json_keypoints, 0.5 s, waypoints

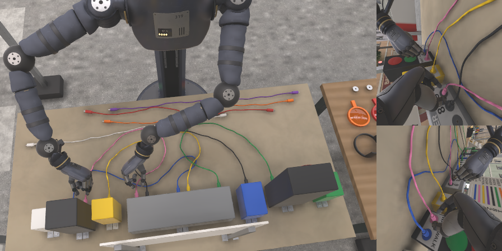R 605 -398 72, 73 -12 -67, 5 99 -13, 11, tips 15 28 124, 15 65 126, 6 43 74, -10 41 63, -21 39 59. L 598 -187 72, 73 14 -67, -7 99 14, 11, tips 15 -28 124, 15 -66 126, 7 -43 74, -10 -41 65, -21 -39 59. Base. Camera 867 -47 1274, -38 6 -92, 11 99 2
{"right": {"points": [517.0, -383.5, 152.6, 604.2, -413.2, 74.1, 605.6, -382.9, 70.3], "thumb": [14.9, 28.4, 124.2], "index": [14.8, 65.3, 125.8], "middle": [6.3, 42.7, 73.5], "ring": [-9.9, 41.0, 63.5], "little": [-21.4, 39.1, 59.0]}, "left": {"points": [510.7, -204.4, 152.4, 597.1, -171.8, 74.2, 599.2, -202.6, 70.0], "thumb": [15.0, -28.4, 124.2], "index": [14.9, -65.6, 125.7], "middle": [6.5, -43.4, 73.5], "ring": [-9.9, -40.7, 65.5], "little": [-21.1, -39.2, 59.2]}, "base": [0.0, 0.0, 0.000]}

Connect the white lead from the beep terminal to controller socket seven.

{"right": {"points": [458.1, -397.7, 172.2, 530.8, -464.3, 102.1, 548.0, -438.5, 102.2], "thumb": [14.8, 28.3, 125.0], "index": [14.5, 65.1, 125.8], "middle": [5.7, 43.3, 74.0], "ring": [-9.8, 39.9, 65.6], "little": [-20.9, 39.2, 58.9]}, "left": {"points": [418.6, -125.4, 176.0, 488.1, -55.0, 106.5, 505.4, -79.8, 105.2], "thumb": [15.5, -28.0, 124.1], "index": [14.9, -64.6, 125.8], "middle": [6.6, -43.2, 74.6], "ring": [-9.9, -40.9, 65.7], "little": [-20.8, -39.3, 59.3]}, "base": [-0.1, 0.0, 0.000]}
